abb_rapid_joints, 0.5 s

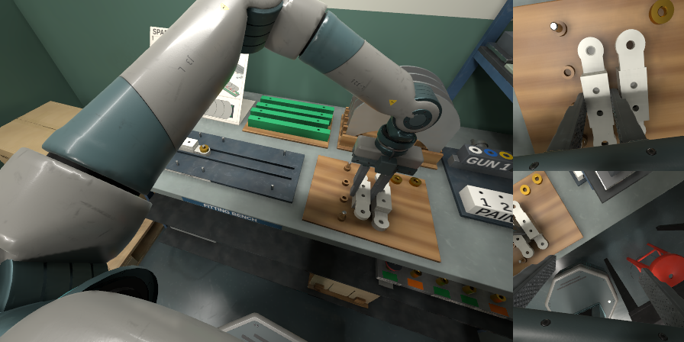R joints 129 53 -90 125 -58 106 -73, 419 -283 312, 7 -10 -99, -54 -84 4, 128. L joints 110 2 -119 92 -68 63 86, 568 -72 36, 0 0 -100, 11 -99 0, 35. Torso joints 549. Base. Head 26 48. Camera 126 32 513, 61 29 -74, 43 -90 0
T_ROB_R: MoveAbsJ [128.9,53.4,-89.6,124.7,-58.2,106.2,-73.3], vmax, fine, tool0;
T_ROB_R: g_MoveTo 128.0;
T_ROB_L: MoveAbsJ [110.4,1.8,-118.9,91.7,-68.1,63.0,85.6], vmax, fine, tool0;
T_ROB_L: g_MoveTo 35.4;
Set_torso [549.0];
Set_base [0.0,0.0,0.0];
Set_head [25.7,47.6];

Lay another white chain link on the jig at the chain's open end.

T_ROB_R: MoveAbsJ [129.0,53.5,-89.5,124.8,-58.2,106.2,-73.2], vmax, fine, tool0;
T_ROB_L: MoveAbsJ [112.9,2.8,-116.8,91.7,-65.6,65.9,83.8], vmax, fine, tool0;
T_ROB_L: g_MoveTo 0.0;
